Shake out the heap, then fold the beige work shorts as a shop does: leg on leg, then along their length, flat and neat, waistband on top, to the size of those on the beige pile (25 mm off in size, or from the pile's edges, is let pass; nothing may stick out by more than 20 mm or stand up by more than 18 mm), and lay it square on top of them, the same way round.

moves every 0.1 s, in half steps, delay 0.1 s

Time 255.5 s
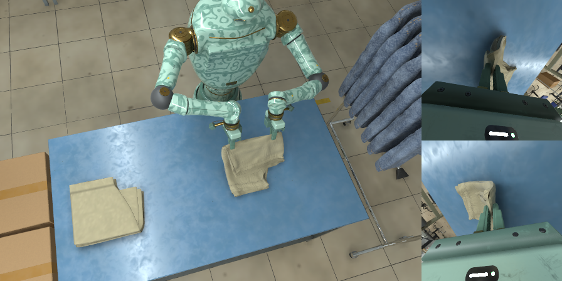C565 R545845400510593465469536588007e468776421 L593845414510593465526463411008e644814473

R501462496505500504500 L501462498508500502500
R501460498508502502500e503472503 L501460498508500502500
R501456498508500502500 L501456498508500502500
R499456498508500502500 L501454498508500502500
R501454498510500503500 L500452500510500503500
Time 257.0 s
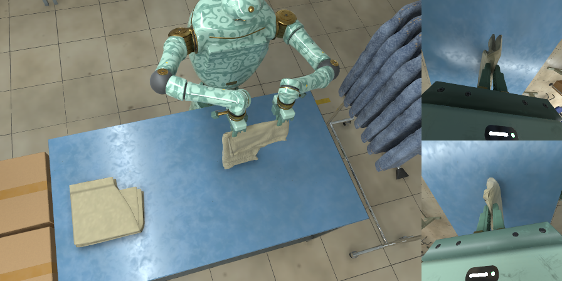C565 R542808400504599486468514594007e469755425 L590808413504599486527486405008e641779463

R457462507503502503500 L457460505
R449466504504502501500 L449466502502502501500
R446470501502502501500 L445472503504502501500e455478481
R448476500502502501500 L448478502503502503500e461486485
R452484499504502501500 L452482499501502502500
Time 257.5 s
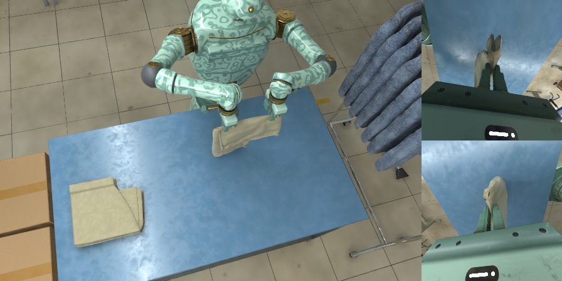C565 R531799401503599489469512594007e460751430 L579799414503599489526489404008e632769460

R456488500 L457486498
R457490498501502502500 L457490498502502501500
R457492496 L457492496
R459494497502502501500 L459494497
R462494496 L462496496500502500500
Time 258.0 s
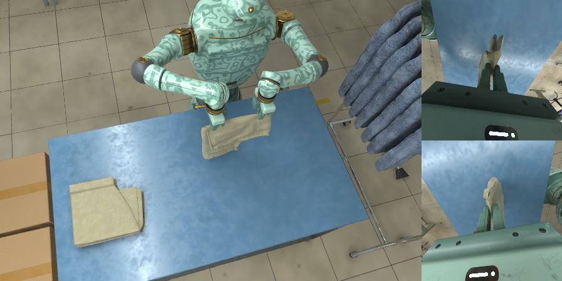C565 R519796400502600490470510595007e451750434 L567796413502600491525491404008e622765457

R464496496 L464496496
R466498497 L468496497502502501500
R472498496501502502500 L472496496
R482496497 L482498497
hold
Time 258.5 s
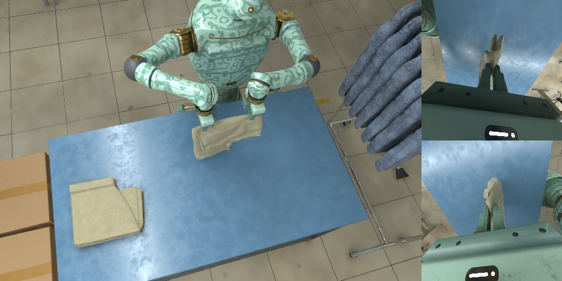C565 R510795398502600491471509595007e445752437 L558795412503600492524492403008e613764455

R499498502 L499498502
hold
hold
hold
L501498502
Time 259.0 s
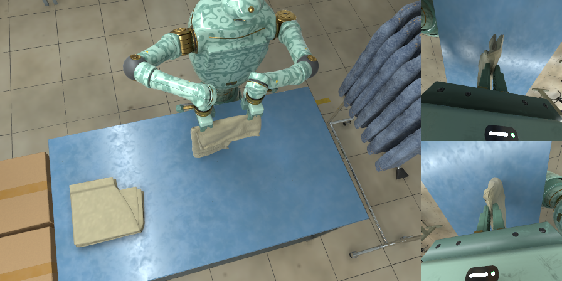C565 R509795398502600492472509595007e445752437 L557795411502600492524491403008e612764455

L501496504
hold
hold
L499498502
hold
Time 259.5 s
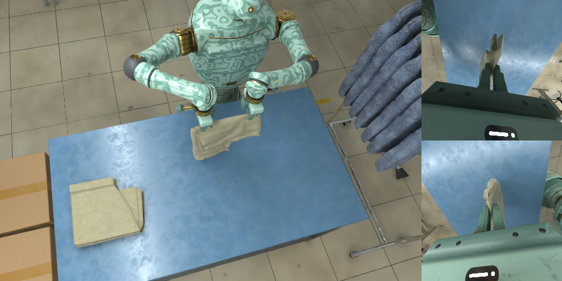C565 R509795398502600492471509595007e445752437 L557795412502600492523491403008e612764455

hold
hold
hold
hold
hold
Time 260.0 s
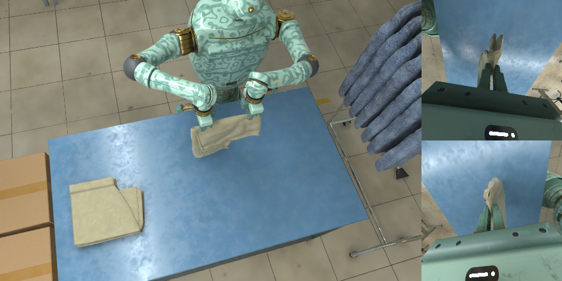C565 R509795398502600492471509595007e445752437 L557795412502600492524491403008e612764455

hold
hold
E499500
E488498
E464492
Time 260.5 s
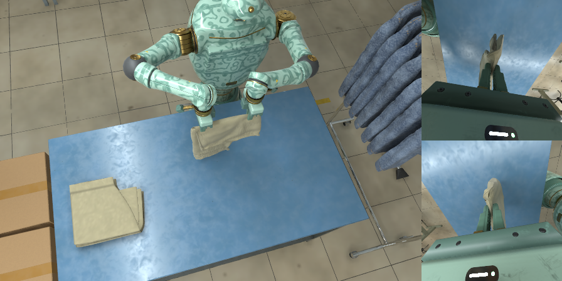C565 R509795398502600492471509595007e445752437 L557795412502600492524491403008e612764455

E431485
E398478
E372472
E356469
E352468
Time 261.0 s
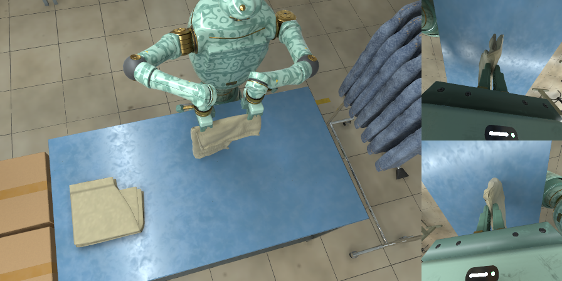C565 R509795398502600492472509595007e445752437 L557795412502600492524491403008e612764455

E360470
E382474
E412481
E448489
hold
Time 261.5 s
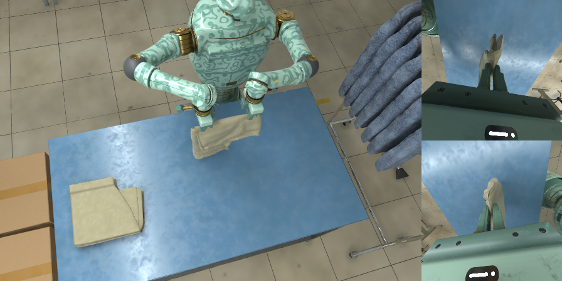C565 R509795398502600492472509595007e445752437 L557795412502600492524491403008e612764455

hold
hold
hold
hold
hold
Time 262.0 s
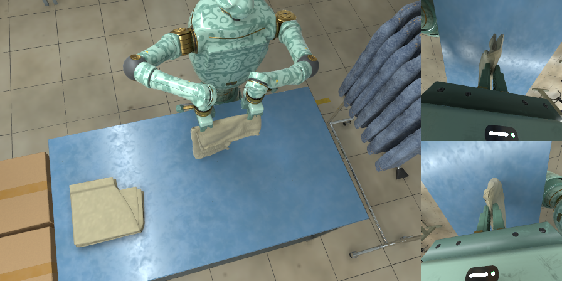C565 R509795398502600492471509595007e445752437 L557795412502600492524491403008e612764455

hold
hold
B500498500
B500494500
B500489500
